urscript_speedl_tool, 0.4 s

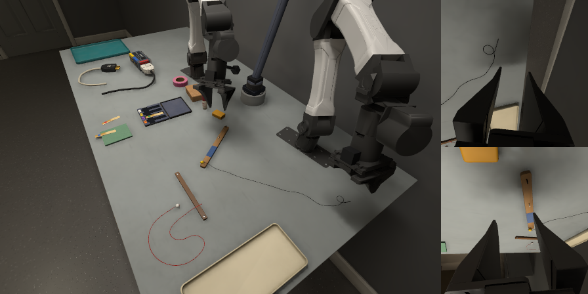R -1 438 615, -10 91 -39, 92 -6 -38, 50. L 354 437 306, 5 95 -30, 35 -30 -89, 35. Camera 1381, 1 72 70, 100 -2 0

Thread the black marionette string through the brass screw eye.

speedl(in_tool([0.071, -0.076, -0.090, -0.03, 0.10, 0.02]), a=5) # right
rq_move(85) # right
speedl(in_tool([-0.001, 0.007, -0.045, 0.01, 0.00, 0.00]), a=5) # left
rq_move(135) # left
